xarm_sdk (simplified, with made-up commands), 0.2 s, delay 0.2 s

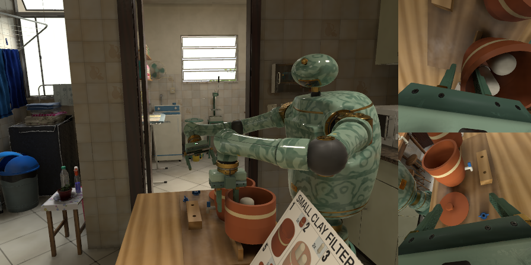R 525 -172 161, -19 73 -66, 98 13 -14, 110. L 485 255 147, 1 2 -100, -100 -4 -1, 40. Base. Camera 635 1065 540, -8 -98 -18, -100 8 -2
right.set_servo_cartesian([525.4, -172.1, 161.1, -167.9, -47.5, 88.8])
right.set_gripper_position(850)
left.set_servo_cartesian([485.4, 255.2, 147.2, -179.6, 1.0, -87.8])
left.set_gripper_position(306)
base.move(0.0, 0.0, 0.0)

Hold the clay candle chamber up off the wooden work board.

right.set_servo_cartesian([525.5, -172.2, 161.0, -167.9, -47.5, 88.8])
left.set_servo_cartesian([484.9, 255.2, 116.8, -179.5, 1.0, -87.8])
